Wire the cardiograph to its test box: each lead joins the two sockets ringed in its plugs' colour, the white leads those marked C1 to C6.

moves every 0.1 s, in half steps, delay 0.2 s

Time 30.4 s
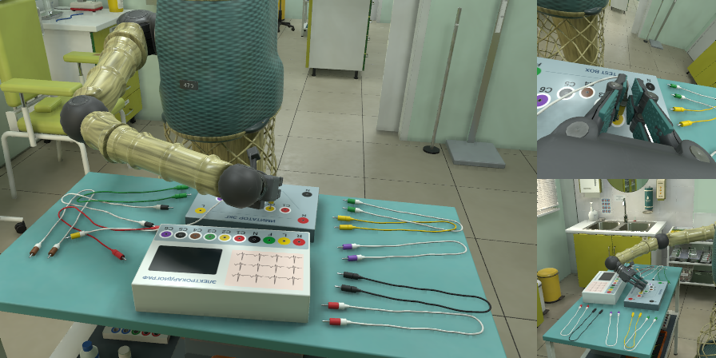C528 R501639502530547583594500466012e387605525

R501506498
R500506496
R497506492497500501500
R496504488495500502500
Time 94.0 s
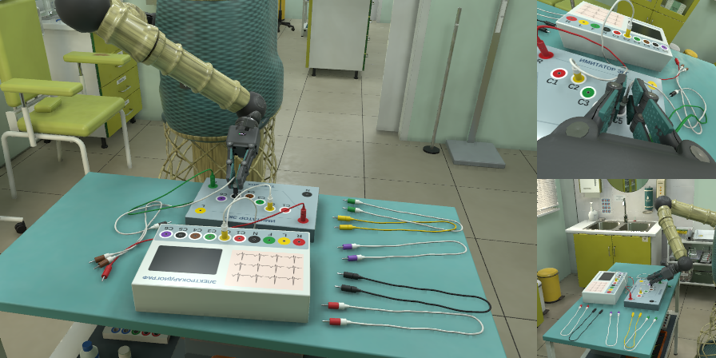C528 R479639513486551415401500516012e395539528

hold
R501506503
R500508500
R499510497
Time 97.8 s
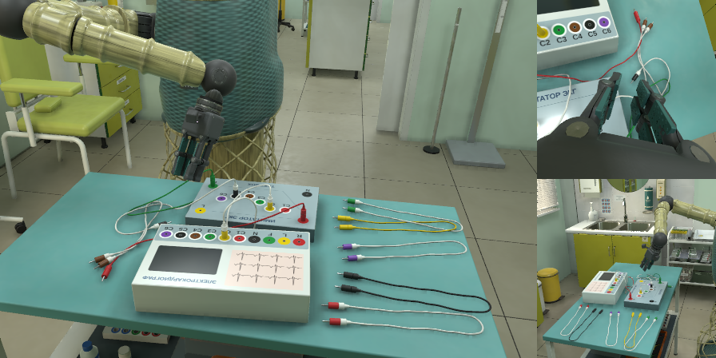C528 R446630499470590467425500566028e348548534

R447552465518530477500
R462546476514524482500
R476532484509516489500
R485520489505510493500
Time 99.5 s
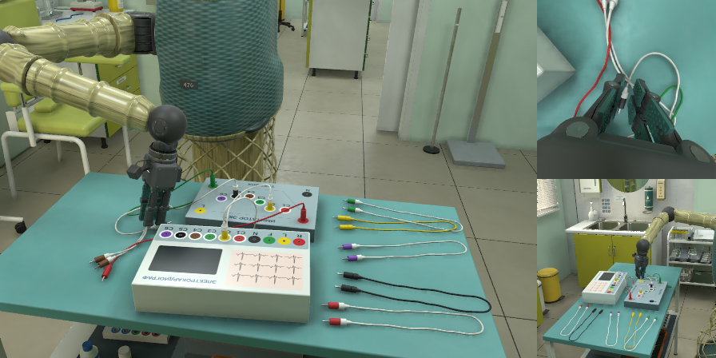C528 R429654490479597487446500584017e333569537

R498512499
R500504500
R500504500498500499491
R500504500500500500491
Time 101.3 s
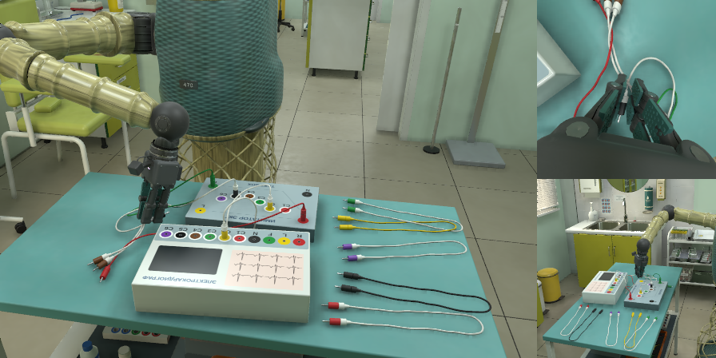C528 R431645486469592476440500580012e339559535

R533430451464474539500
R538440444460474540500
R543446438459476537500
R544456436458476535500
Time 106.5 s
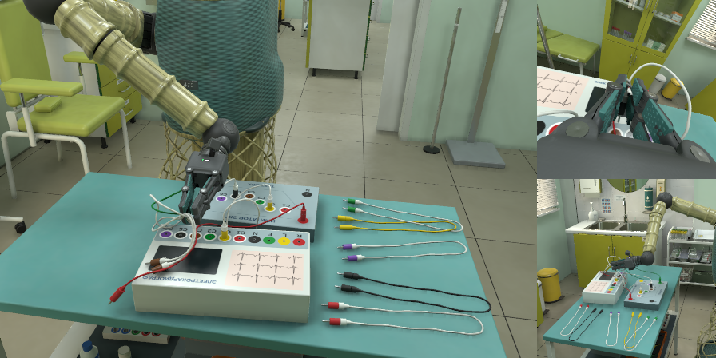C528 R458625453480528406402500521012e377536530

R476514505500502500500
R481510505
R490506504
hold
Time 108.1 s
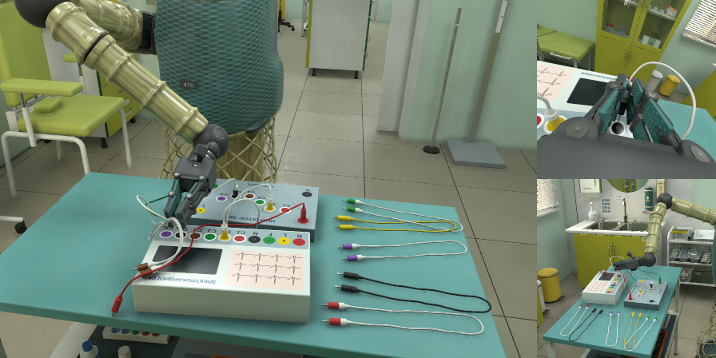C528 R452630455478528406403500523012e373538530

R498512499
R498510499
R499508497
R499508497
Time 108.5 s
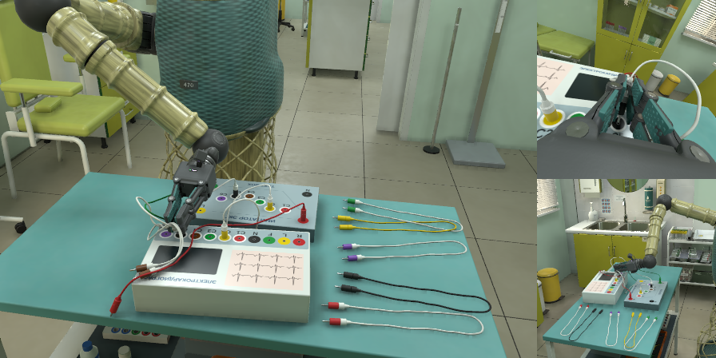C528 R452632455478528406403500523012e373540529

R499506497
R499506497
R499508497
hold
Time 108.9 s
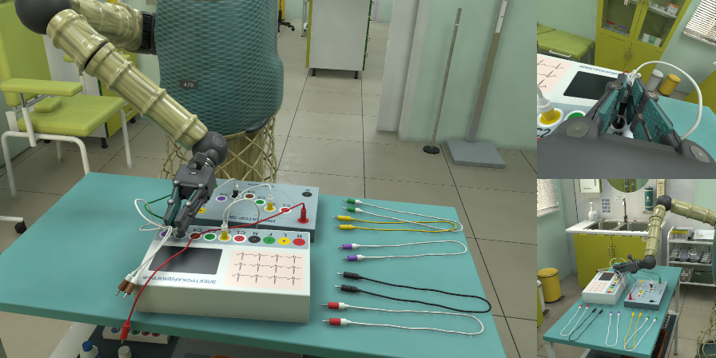C528 R451633455478528406403500523012e373541529

R501506503
R502504505e506496500
R501502507504500500500
R503500510510500497500
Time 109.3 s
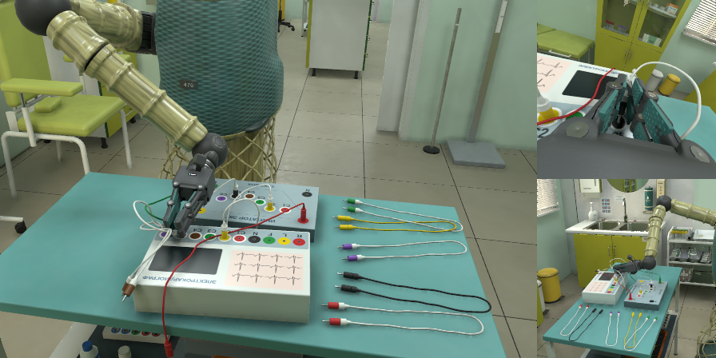C528 R451634455478527406403500523012e374541529

R504498512514500497500
R505496515516498498500
R506496518517498496500
R506498518517500496500
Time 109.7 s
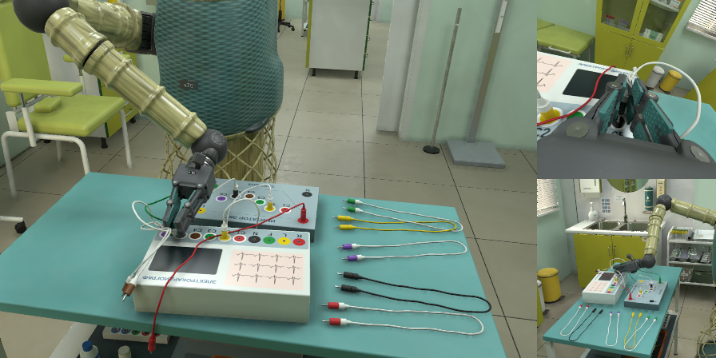C528 R451633455478534408403500523013e372539530

R504500517517500496500
R504502517519500497500
R505504519519498497500
R505506519517498496500
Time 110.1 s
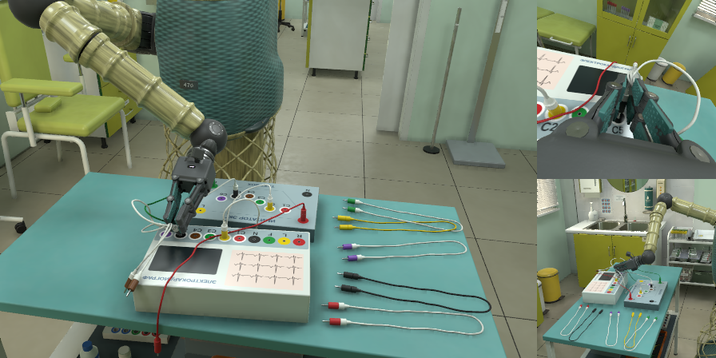C528 R452632457479543412403500523013e368537531

R505510515516498498500
R505512515514500497500
hold
hold
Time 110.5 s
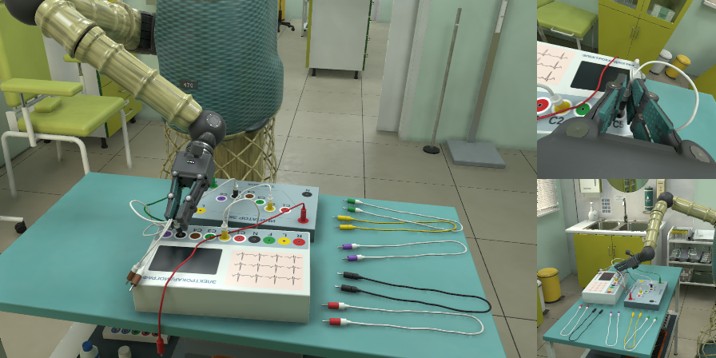C528 R452631458480550416403500523013e366536532

hold
hold
hold
hold
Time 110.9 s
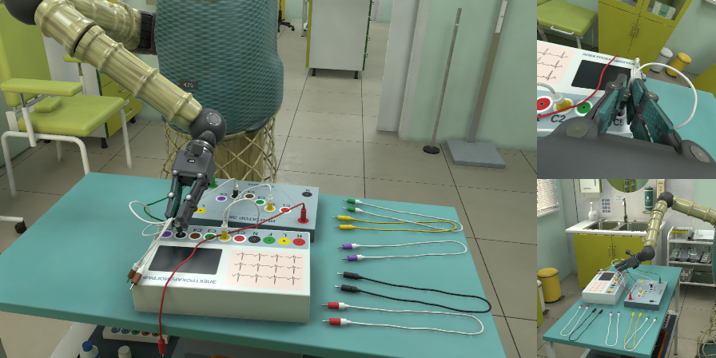C528 R452631458480550416403500523012e366536532

hold
hold
R501510507502498501500
R501508507497498503500
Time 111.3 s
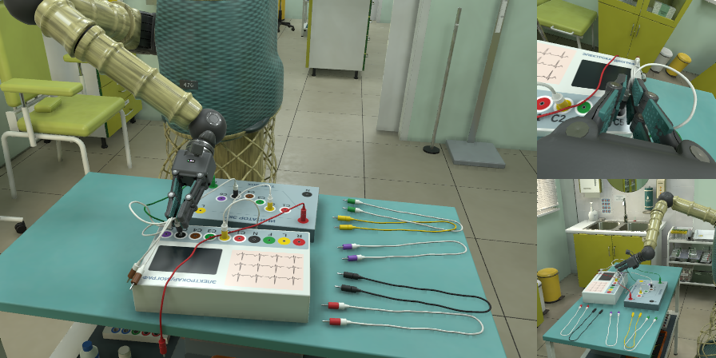C528 R452631458480550416403500523012e366536532

R503508510493500501500
R504508512493500501500
R503510514493500501500
R505512515495500502500
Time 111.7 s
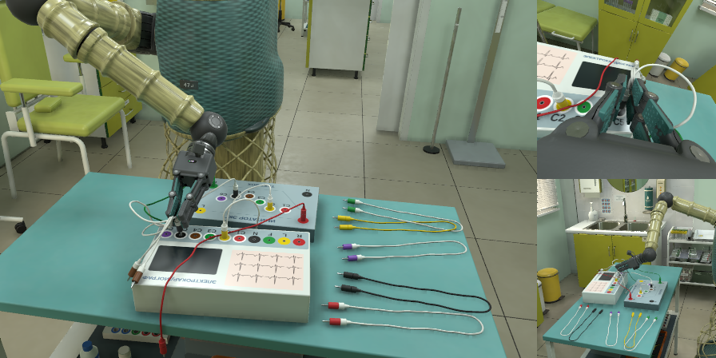C528 R452631460480543412403500522012e368537532

R504514512499500502500
R503514510
R501516507504500500500
hold
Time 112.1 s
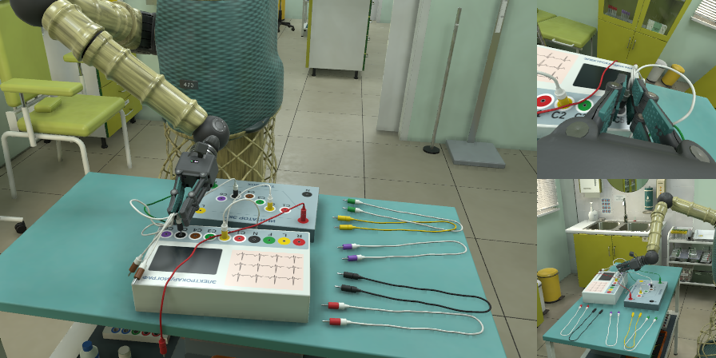C528 R453631461479539410403500523012e370537531

hold
hold
R500510500
R501506498
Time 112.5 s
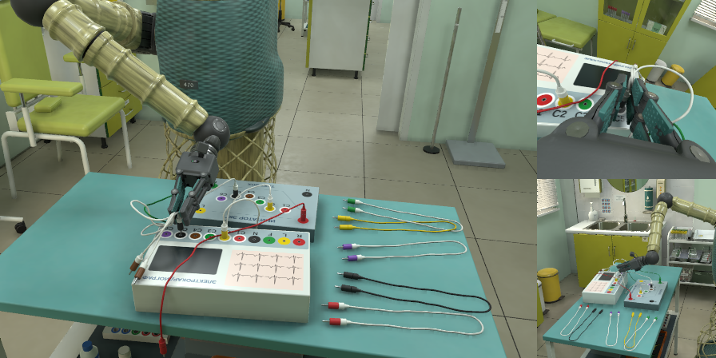C528 R453631462479538410403500523012e370537531

R500504496
Re502496501
R499508497
R501508498
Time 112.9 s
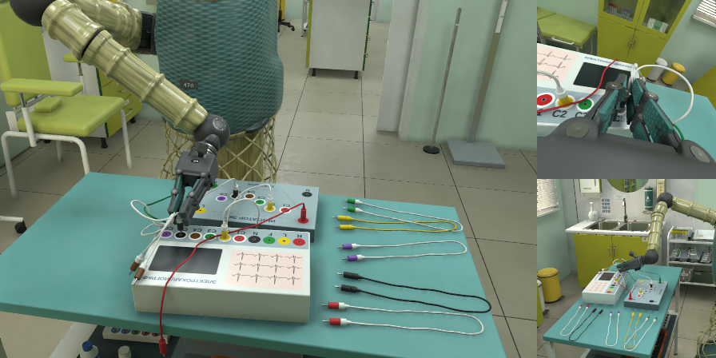C528 R453631461479540411403500523012e370537531

R500508500
R502504501
hold
hold
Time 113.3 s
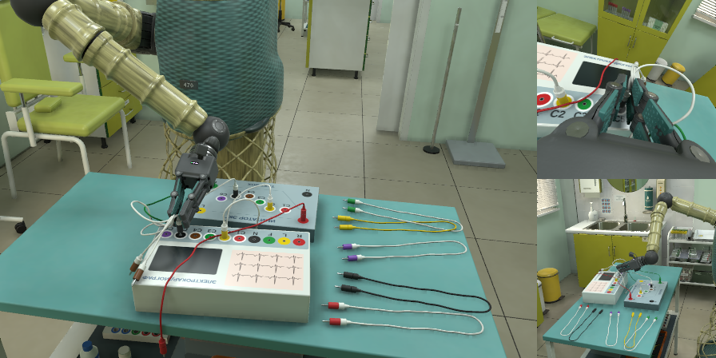C528 R453632461479540411403500523012e370537531

R500506500
R500508500
R500508500
R502506501
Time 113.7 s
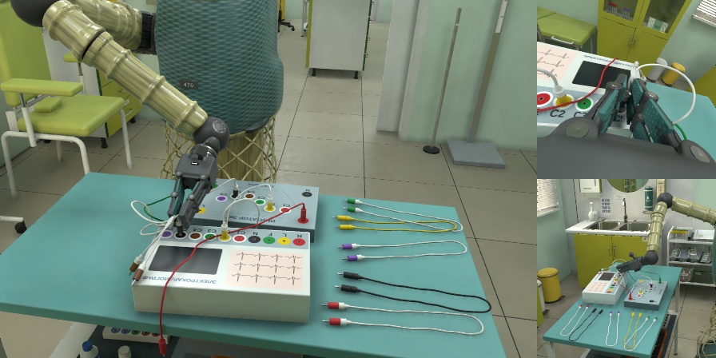C528 R453633461479540411403500523012e370538531

R502508501
hold
R500508500
hold
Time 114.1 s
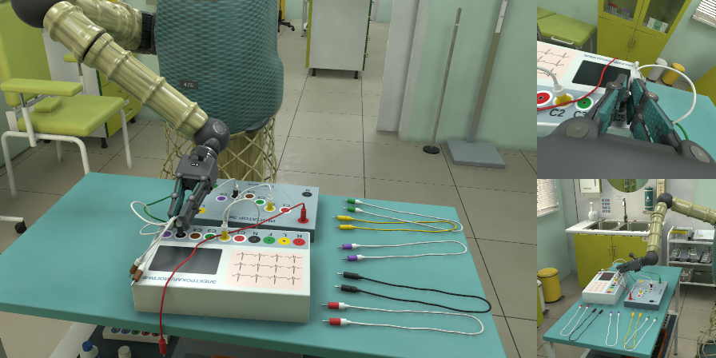C528 R453633461479540411403500523012e371538531

hold
R500510500
R502514501
R501518498
R501520498
R501520498
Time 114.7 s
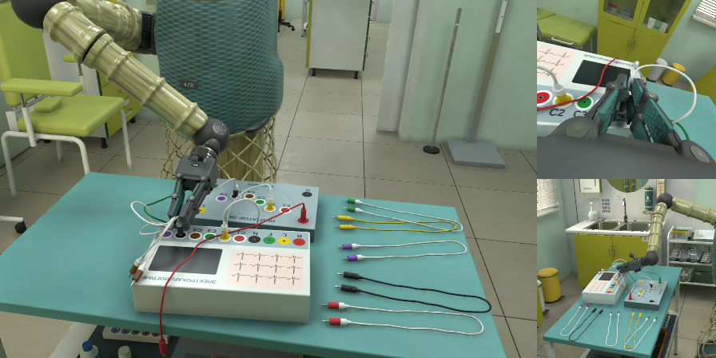C528 R453634461479539410403500523012e371538530

R499518497
R500518496
R500520496
hold
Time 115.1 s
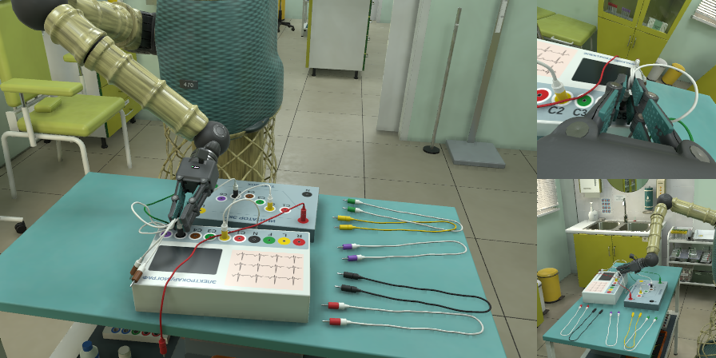C528 R453635461479539410403500523012e371539530

hold
R501512498
R501504498
R500500500
R500498500
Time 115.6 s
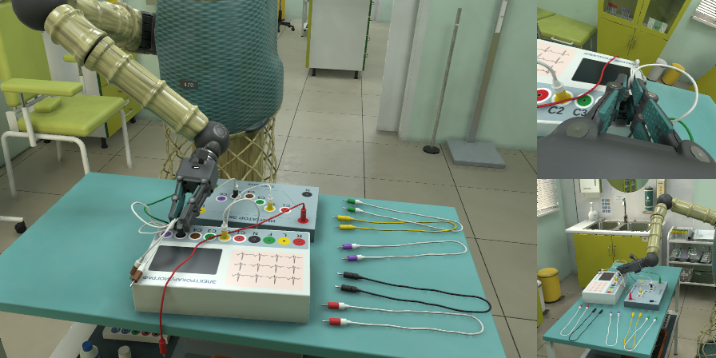C528 R453635461479540411403500523012e371539530

hold
R500502500500500500510
R500502500500500500507
hold
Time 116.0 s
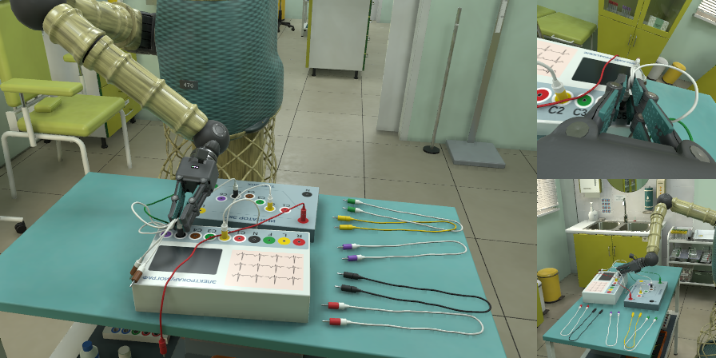C528 R453635461479540411403500523017e371539530

hold
R501498503
R504494512
R505490524
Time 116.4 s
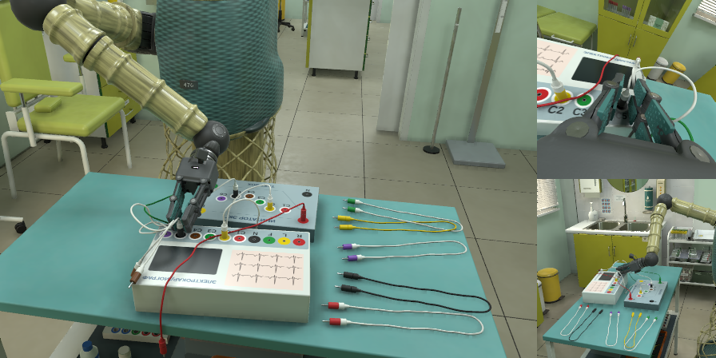C528 R453635461479540411403500523019e371539530

R509482536
R511478546e506476507
R510482539
R506488526
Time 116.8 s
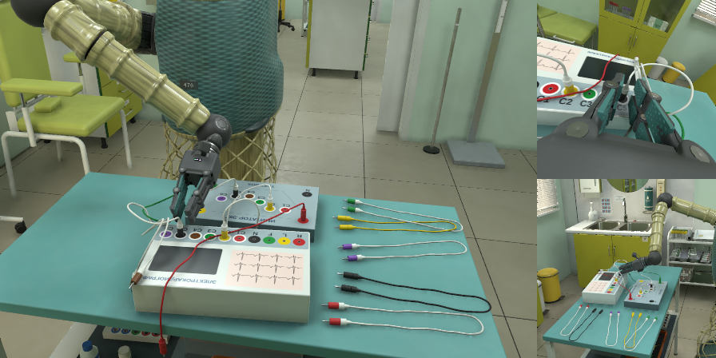C528 R454631468480541411403500522019e371536531

R502496512
hold
hold
hold
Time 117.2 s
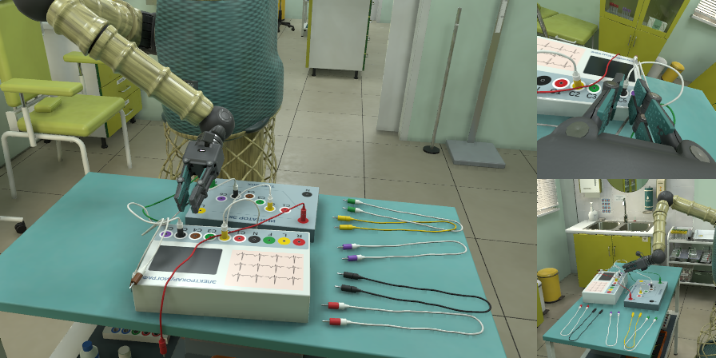C528 R455630472479541411403500523019e371534532

R502486501505496498500
R502470501512492496500
R499450502520486498500
R500438500527480498500
R501434492531468498500
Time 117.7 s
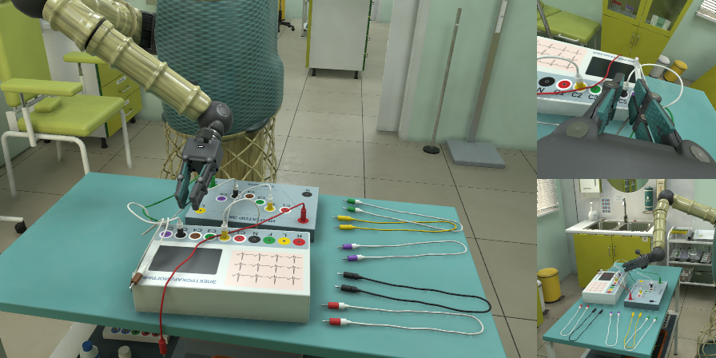C528 R455626472483546413402500519019e365529535

R500440485535456499517
R495460474532446500500
R494482467525442502500
R492496467518444503500e457480532
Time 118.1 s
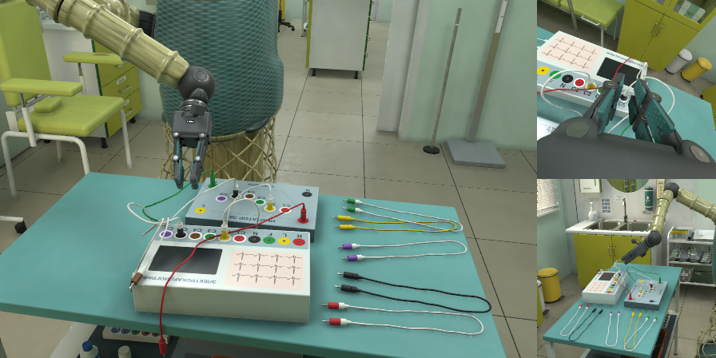C528 R455612469509567427401499487036e348520545

R493498469514450503500e485468526
R495496474513456505500e491480516
R495496476513460505500
R494498474510460506500
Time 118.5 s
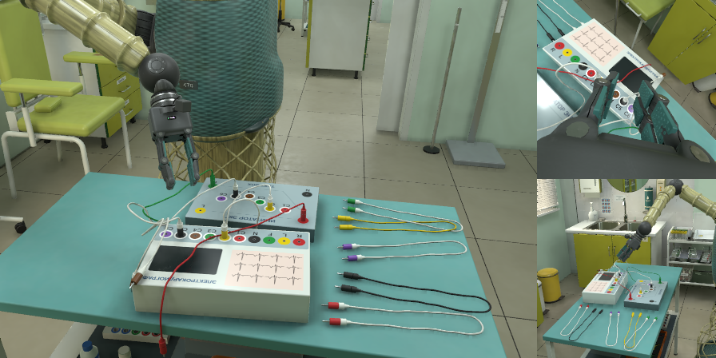C528 R454611463530575441411499454036e343516550

R495498474508460507500e458574481
R496498477510458508500e452606469
R492500473511454509500e467602469
R491498470510450513500e491588468
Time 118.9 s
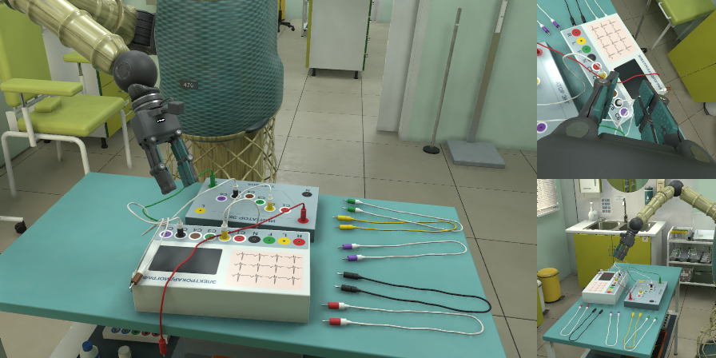C528 R453610458540581458428499430036e335529547

R494498467507444516500e512576466
R493498465507440516500
R491498464506440518500
R491498464503438519500
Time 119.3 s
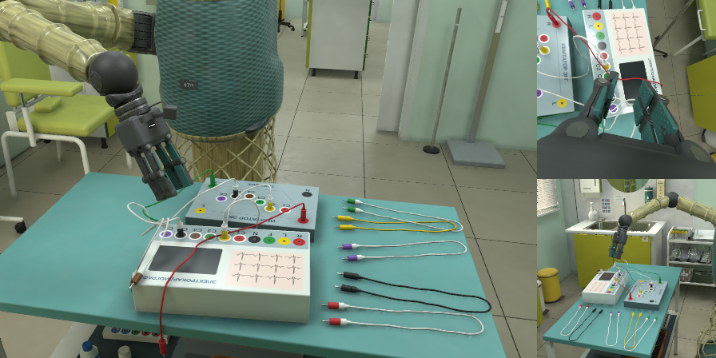C528 R451610451544588481460500408036e337546539

R493498465501438520500
R490506466498440521500
R489512469495440522500
R488520471493440521500
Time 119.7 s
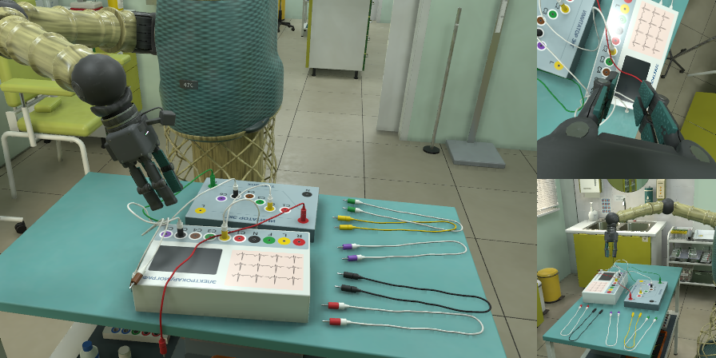C528 R448610443536593502505500400036e351552532

R487526473492440520500
R486530475490440520500
R486530475488440519500
R486530475485440515500
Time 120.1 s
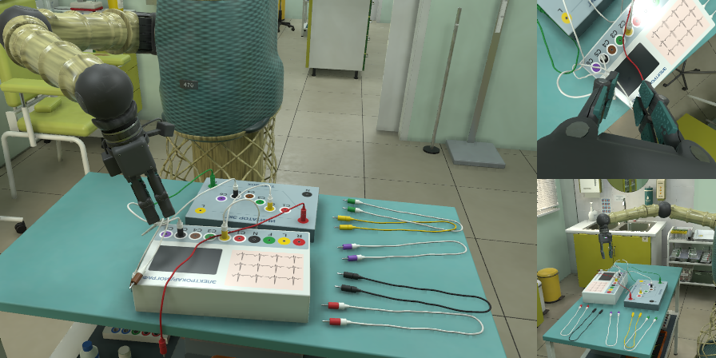C528 R445615437520597511548500412036e364556527

R488530476483442515500
R488526478484448513500
R491520481487456510500
R493514486491468507500
